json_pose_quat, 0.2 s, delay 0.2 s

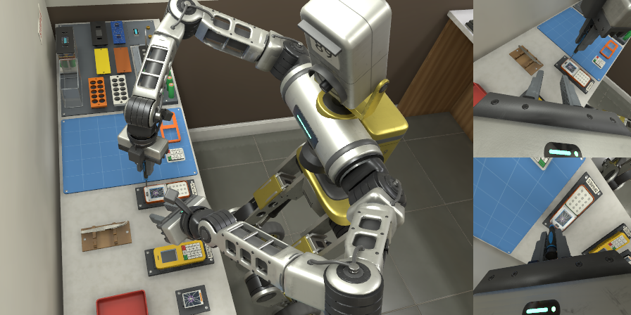R 466 -114 108, 0 0 -100, -75 66 0, 16. L 461 42 139, 37 -67 -64, -88 -48 0, 34. Base. Camera 572 534 1006, -30 -54 -78, -93 34 12
{"right": {"position": [0.466, -0.114, 0.108], "rotation": [0.000, 0.414, -0.910, 0.001], "gripper": 0.016}, "left": {"position": [0.461, 0.042, 0.139], "rotation": [0.215, 0.781, -0.461, 0.363], "gripper": 0.034}, "base": [0.000, 0.000, 0.000]}

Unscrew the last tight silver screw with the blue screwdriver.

{"right": {"position": [0.464, -0.113, 0.106], "rotation": [0.002, 0.784, -0.621, -0.002], "gripper": 0.000}}
